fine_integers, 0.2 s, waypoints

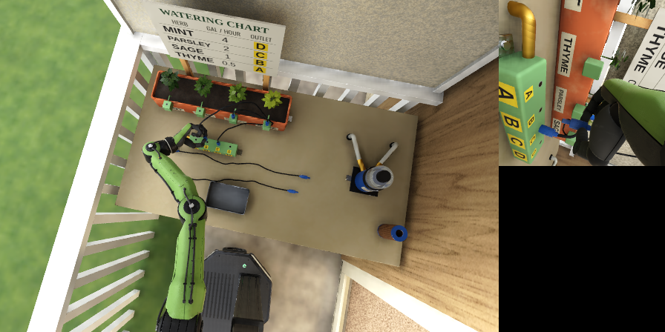R 120 -779 109, -93 2 -36, -2 -100 0, 2, tips 16 34 106, 18 57 109, 6 45 62, -10 43 55. Base. Camera -90 -505 1234, 3 -16 -99, -99 -11 -1
12031,-77909,10909,-25783,285,17664,193,1639,3416,10634,1845,5676,10885,625,4542,6243,-991,4327,5527,0,0,0

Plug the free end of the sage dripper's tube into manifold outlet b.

12084,-77918,9779,-26174,876,16714,0,1792,4376,10212,2018,4774,10386,627,4465,6297,-987,4247,5577,11,0,-1
